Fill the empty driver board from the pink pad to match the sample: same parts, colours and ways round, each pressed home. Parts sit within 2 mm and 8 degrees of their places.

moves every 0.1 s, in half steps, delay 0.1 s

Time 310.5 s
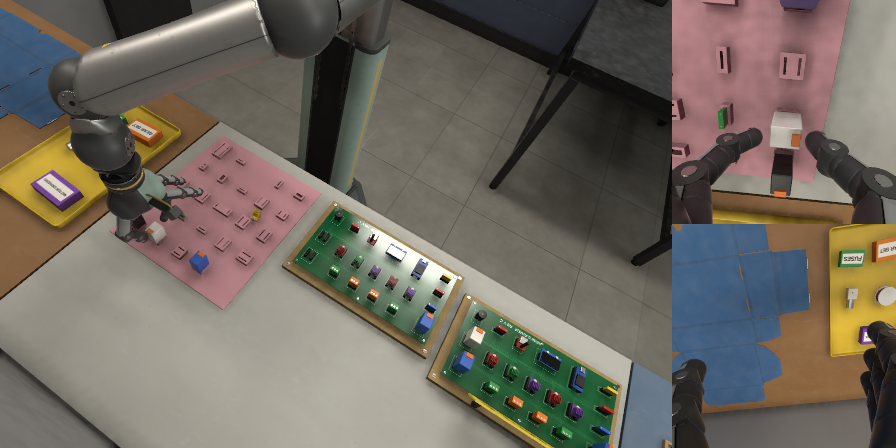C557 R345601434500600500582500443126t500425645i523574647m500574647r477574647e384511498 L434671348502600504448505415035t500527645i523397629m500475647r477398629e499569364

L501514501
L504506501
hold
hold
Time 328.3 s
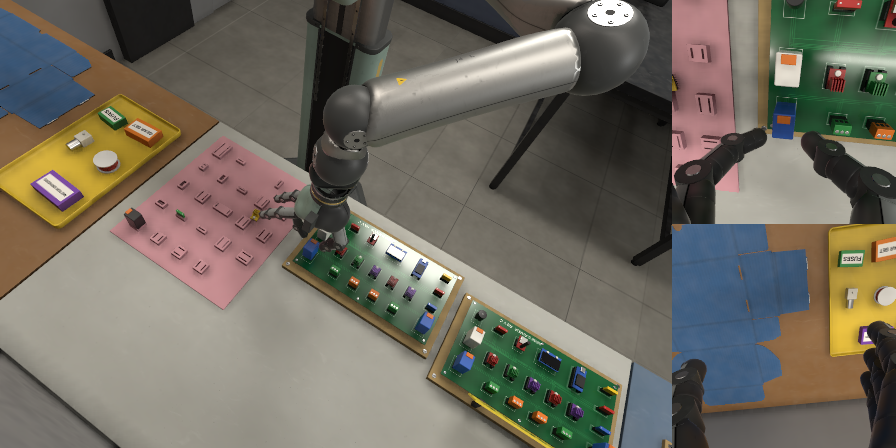C557 R345601434500600500582500443126t500425645i523574647m500574647r477574647e385512497 L511661340493600502585507447028t500523645i523399630m500478647r477399630e583560351

L501476501503462503500t500509500m500491500
L501460501506442503500t500511500m500489500e516490506
L503448503509428502500t500512500m500488500e517482508
L502432504509420502500t500512500m500488500
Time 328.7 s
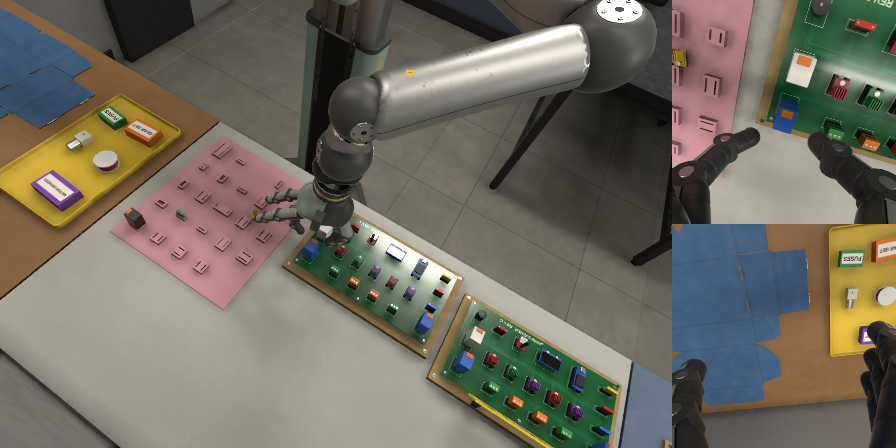C557 R345601434500600500582500443126t500425645i523574647m500574647r477574647e385512497 L511657340491600503594509466039t500529645i523398629m500472647r477398629e586559352

L502420507510420501500t500513500m500488500
L505410513511418500500t500513500m500488500e516456512
L508414521513420498500t500513500m500488500e512444514
L510428534514420497500t500513500m500488500e513450515
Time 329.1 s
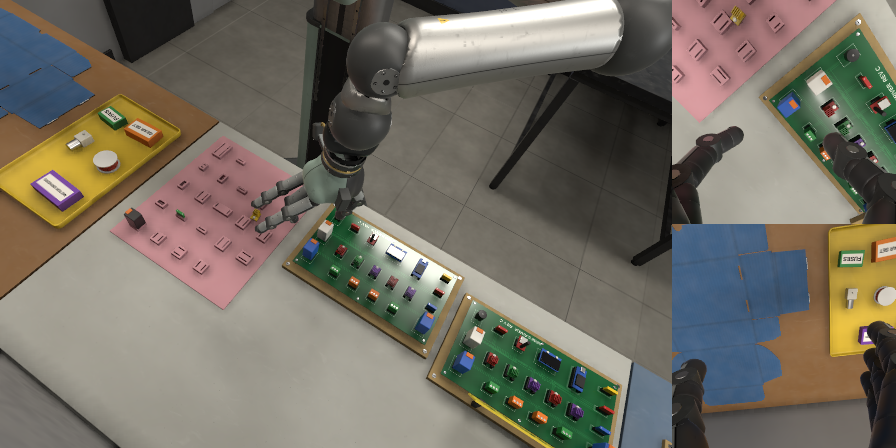C557 R345601434500600500582500443126t500425645i523574647m500574647r477574647e385512497 L511642341488599504596511525066t500542645i523398629m500459647r477398629e591553354

L515454543514422497500t500513500m500488500e516474515
L516476545513434495500t500514500m500488500e517492511
L513494539510452495500t500511500m500491500e510502504
L510500528507474498500
